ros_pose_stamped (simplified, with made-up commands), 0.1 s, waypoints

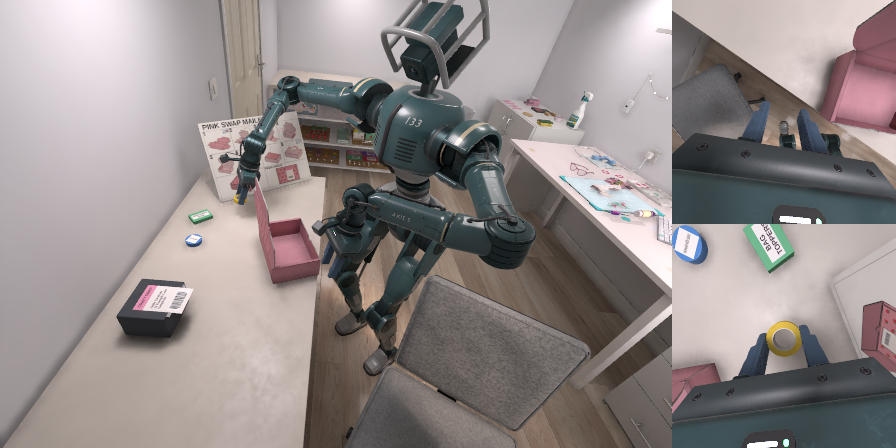R 501 -330 891, 30 -6 -95, -20 -98 0, 43. L 445 186 971, 25 -5 -97, -22 -98 0, 40. Base. Camera 792 647 1551, -48 -63 -61, -83 54 10
right_pose: {position: {x: 0.5009, y: -0.3298, z: 0.8906}, orientation: {x: 0.983, y: -0.097, z: 0.156, w: 0.014}}
right_gripper: {position: 0.0425}
left_pose: {position: {x: 0.4445, y: 0.1858, z: 0.9710}, orientation: {x: 0.985, y: -0.109, z: 0.131, w: 0.013}}
left_gripper: {position: 0.0397}
base: {forward: 0.0000, left: 0.0000, turn_left: 0.000}

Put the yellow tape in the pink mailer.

right_pose: {position: {x: 0.4897, y: -0.3237, z: 0.8950}, orientation: {x: 0.983, y: -0.095, z: 0.156, w: 0.013}}
right_gripper: {position: 0.0404}
left_pose: {position: {x: 0.4445, y: 0.1858, z: 0.9712}, orientation: {x: 0.985, y: -0.109, z: 0.131, w: 0.013}}
base: {forward: 0.0001, left: -0.0001, turn_left: 0.001}
